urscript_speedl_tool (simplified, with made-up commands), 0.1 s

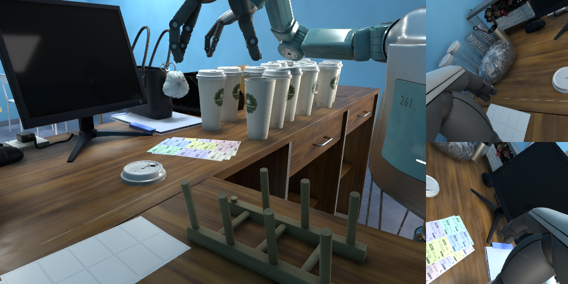R 50 35 920, 0 100 0, -99 0 -13, 96, tips 15 -12 123, 21 106 124, 4 106 125. L 7 20 506, 0 100 0, 99 0 13, 96, tips 15 12 123, 21 -106 124, 4 -106 125. Camera 1242, 0 30 95, 100 0 0

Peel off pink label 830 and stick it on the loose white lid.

right: speedl(in_tool([0.000, -0.001, 0.001, 0.01, 0.00, 0.00]), a=5)
right: rq_move(0)
right: set_thumb([0.000, 0.000, 0.000])
right: set_index([0.000, 0.000, 0.000])
right: set_middle([0.000, 0.000, 0.000])
left: speedl(in_tool([0.000, 0.001, 0.000, 0.00, 0.00, 0.00]), a=5)
left: rq_move(0)
left: set_thumb([0.000, 0.000, 0.000])
left: set_index([0.000, 0.000, 0.000])
left: set_middle([0.000, 0.010, 0.000])
